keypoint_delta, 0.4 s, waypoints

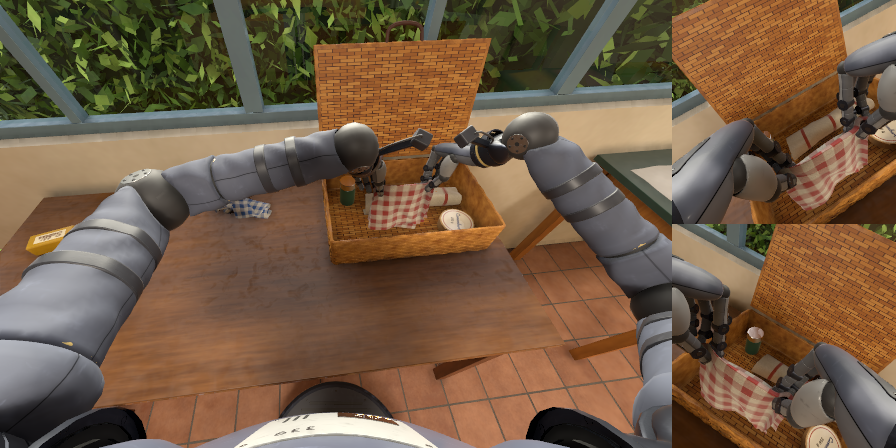R 216 419 448, -28 96 -7, -25 0 97, 0, tips 14 38 124, 21 51 126, 4 53 125, -12 46 121, -27 69 109. L 103 418 435, 30 96 -1, -2 0 -100, 0, tips 14 -37 125, 21 -51 126, 4 -54 125, -12 -47 121, -27 -49 109. Base. Head 0 52. Camera 690, 0 79 62, 100 0 0

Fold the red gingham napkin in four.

R501545500499499500499499500t503518494i499487495m501497499l499501500 L499545501501500505501500496t502488496i499508497m500502499r500500500l500500500 B500500500 E499500
